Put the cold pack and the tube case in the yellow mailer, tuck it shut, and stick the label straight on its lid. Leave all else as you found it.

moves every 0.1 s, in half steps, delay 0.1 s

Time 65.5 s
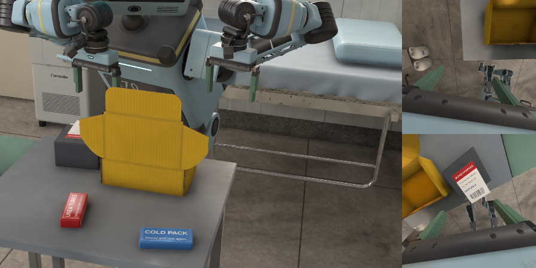C526 R438651608499600500410499544110e374608649 L527639593499600499410500544110e587600639

hold
R500494500e499508496 L500494500
R500480500e500516488 L500482500e503490496
R500466502e505514485 L502466502e505478495
R500454500e508504487 L502454502e502466498
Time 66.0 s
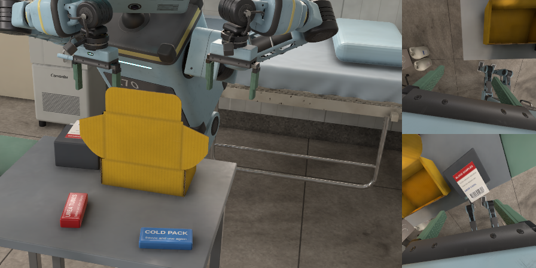C526 R438647608499600500410499544110e374609648 L527636593499600499410500544110e587599639

R500452500e510496491 L500452500e500460500
R500456500e509490493 L500456500e500462500
R500462500e509486495 L500462500e502464500
R500464500e509486495 L500462500e500464500
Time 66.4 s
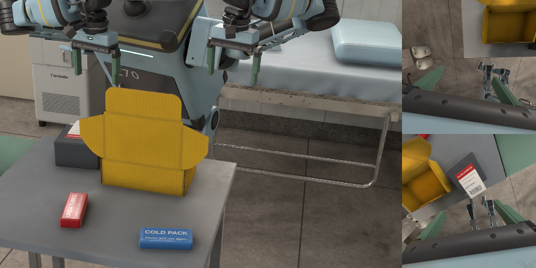C526 R438637608499600500410499544110e376609646 L527626593499600499410500544110e588591639

R500464500e509488495 L500464498e500464500
R500468500e509492495 L498466498e500466498
R500478498e509500495 L498476498e503472496
R498490498e505506495 Le505484495
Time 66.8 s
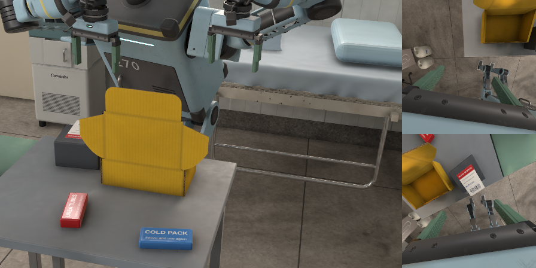C526 R438630608499600500410499544110e378606645 L527618593499600499410500544110e587583639

hold
R500502500
hold
hold
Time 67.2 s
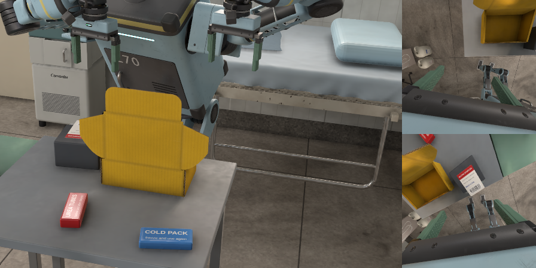C526 R438629608499600500410499544110e379607644 L527618593499600500410500544110e588581638

hold
hold
L504502499500498502500
L511506496497496504500
L515510492497494504500
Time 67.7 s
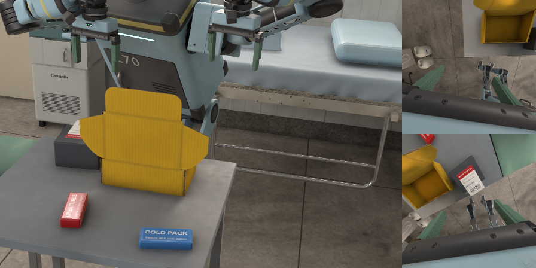C526 R438629608499600500410499544110e379607644 L527618593499600499410499543110e588581638

L516514490499492504500
L518518489497492506500
L518522487497492508500
L517526484496490510500
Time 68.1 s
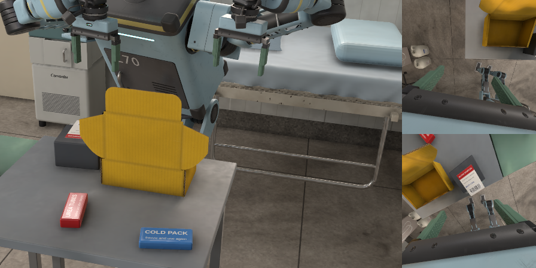C526 R438629608499600500410499544110e379607644 L531621591495600497408497538110e592588638

L511530482496492510500e516558488
L505532481497494508500e513562482
L497534479497494508500e508562477
L489534478497496508500e503560472
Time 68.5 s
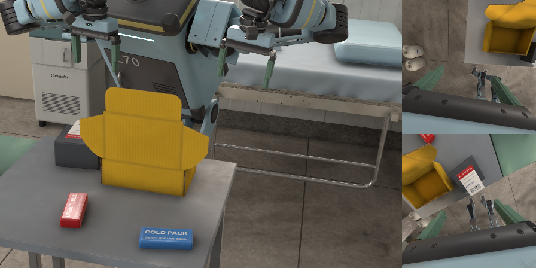C526 R438629608499600500410499544110e379607644 L534628587488599494406491533110e596601636

L480534476495498507500e494562463
L470532475493500505500e487558455
L462526473493502503500e481552452
L456520474493504503500e474546449
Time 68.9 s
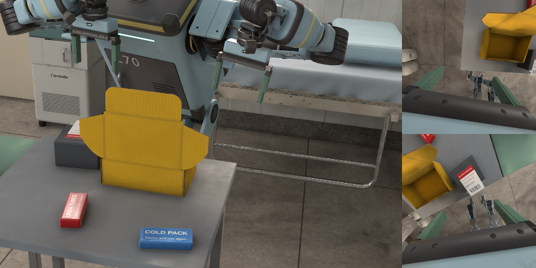C526 R438629608499600500410499544110e379607644 L530635582483598491406487531110e595614628

L449516476492504501500
L445510477488506500500
L443504478488506498500
L446498483488506498500e464498458
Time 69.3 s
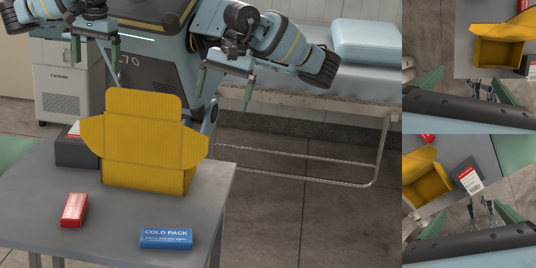C526 R438629608499600500410499544110e379607644 L519639576482597485407488535110e587626615

L448494485486506498500e485458479
L451490488486506498500e481460479
L455490491487506496500e470480471
L461492492488506496500e472490473
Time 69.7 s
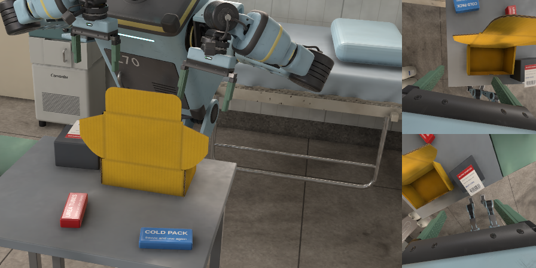C526 R438629608499600500410499544110e379607644 L507638573483596477409494540110e580623607

L471490493490504496500e475494478
L479490494492504499500e482494485
L484494497496502499500e489496490
L492498499498500500500e493496495
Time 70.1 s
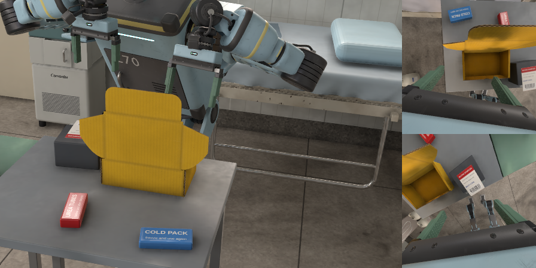C526 R438629608499600500410499544110e379607644 L500636572485594470410499544110e574621602

hold
L500500500
hold
hold
R500472500e501464508
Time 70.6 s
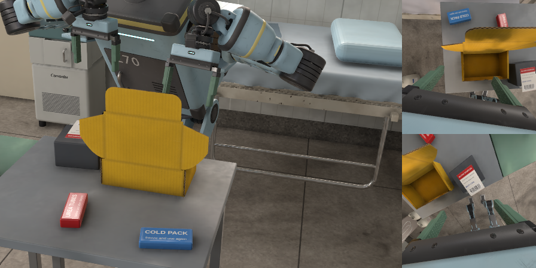C526 R438629608499600500410499544110e379607644 L499636571485594469410500544110e573621601

R500446500e503430517
R500440502e505430519
R502450502e508448515
R500472500e507468509
